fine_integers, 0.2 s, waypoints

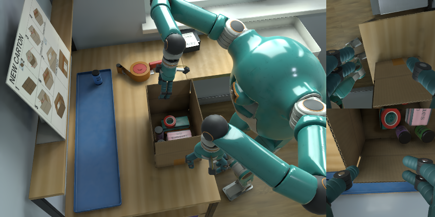R 439 -160 271, 21 -7 -98, 28 96 -1, 61, tips 0 -40 145, 12 38 147, -12 39 147. L 449 208 274, 1 1 -100, 88 -47 0, 72, tips 0 46 146, 12 -44 146, -12 -44 147. Base. Camera 726 508 1144, -23 -54 -81, -91 42 -2
43878,-15976,27055,4171,28958,-538,6087,0,-3951,14548,1151,3835,14655,-1152,3858,14661,44934,20844,27385,-26887,-16117,-213,7247,0,4559,14579,1151,-4387,14643,-1152,-4409,14676,0,0,0

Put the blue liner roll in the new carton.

46536,-20162,26971,4082,28334,-674,5229,0,-3151,14448,1152,3235,14555,-1151,3258,14561,44926,20832,27383,-26881,-16111,-214,7260,0,4611,14501,1151,-4388,14649,-1151,-4403,14682,0,13,-1
